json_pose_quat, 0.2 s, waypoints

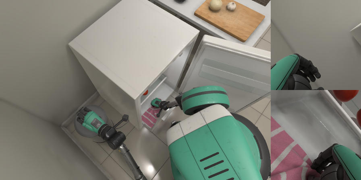R 294 -447 100, -7 -6 -100, 78 -62 -2, 8, tips 15 34 124, 21 58 125, 4 57 126, -13 56 122, -28 58 110. L 691 -209 804, 55 -46 -70, -54 44 -72, 20, tips 15 -29 125, 21 -64 125, 4 -64 125, -12 -65 122, -28 -68 109. Camera 425 42 1637, 2 -40 -92, -100 5 -5
{"right": {"position": [0.294, -0.447, 0.100], "rotation": [0.012, 0.900, 0.434, -0.045], "gripper": 0.008, "thumb": [0.015, 0.034, 0.124], "index": [0.021, 0.058, 0.125], "middle": [0.004, 0.057, 0.126], "ring": [-0.013, 0.056, 0.122], "little": [-0.028, 0.058, 0.110]}, "left": {"position": [0.691, -0.209, 0.804], "rotation": [0.164, -0.393, 0.832, -0.354], "gripper": 0.020, "thumb": [0.015, -0.029, 0.125], "index": [0.021, -0.064, 0.125], "middle": [0.004, -0.064, 0.125], "ring": [-0.012, -0.065, 0.122], "little": [-0.028, -0.068, 0.109]}}

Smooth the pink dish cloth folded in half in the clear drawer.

{"right": {"position": [0.290, -0.443, 0.099], "rotation": [0.013, 0.903, 0.428, -0.045], "gripper": 0.000, "thumb": [0.015, 0.038, 0.124], "index": [0.021, 0.054, 0.125], "middle": [0.004, 0.051, 0.126], "ring": [-0.013, 0.050, 0.122], "little": [-0.028, 0.052, 0.109]}, "left": {"rotation": [0.164, -0.393, 0.833, -0.354], "thumb": [0.015, -0.029, 0.124], "middle": [0.004, -0.064, 0.126], "ring": [-0.013, -0.065, 0.122]}}
